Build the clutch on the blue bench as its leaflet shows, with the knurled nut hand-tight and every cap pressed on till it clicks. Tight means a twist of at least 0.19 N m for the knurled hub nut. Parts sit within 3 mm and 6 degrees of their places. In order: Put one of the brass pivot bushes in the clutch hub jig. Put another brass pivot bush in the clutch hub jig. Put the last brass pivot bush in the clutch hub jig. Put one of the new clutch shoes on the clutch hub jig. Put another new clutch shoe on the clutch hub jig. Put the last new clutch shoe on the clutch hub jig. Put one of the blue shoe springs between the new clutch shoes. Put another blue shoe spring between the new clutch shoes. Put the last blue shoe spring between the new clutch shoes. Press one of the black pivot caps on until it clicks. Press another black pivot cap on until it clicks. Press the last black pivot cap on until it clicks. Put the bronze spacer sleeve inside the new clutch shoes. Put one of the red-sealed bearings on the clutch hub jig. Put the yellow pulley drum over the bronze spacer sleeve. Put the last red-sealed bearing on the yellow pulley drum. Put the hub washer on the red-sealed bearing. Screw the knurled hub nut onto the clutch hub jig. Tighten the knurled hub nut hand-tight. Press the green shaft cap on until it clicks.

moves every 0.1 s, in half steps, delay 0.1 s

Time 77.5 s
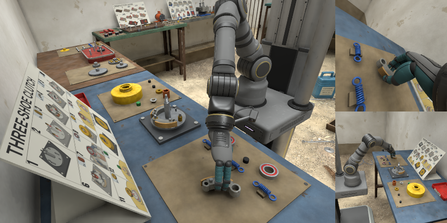C532 R523591321495598482474481405018t513524604i520555606m505555606e549519423

R477442594500544500500
R473458612500552500500
R469472620500556500500
R468478624500560500500
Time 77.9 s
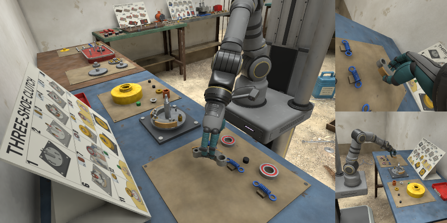C532 R519582337490598483449481416018t513524604i520555606m505555606e565510431

R466480625500562500500
R469482625501562499500
R469484625503560500500
R468484624503560500500
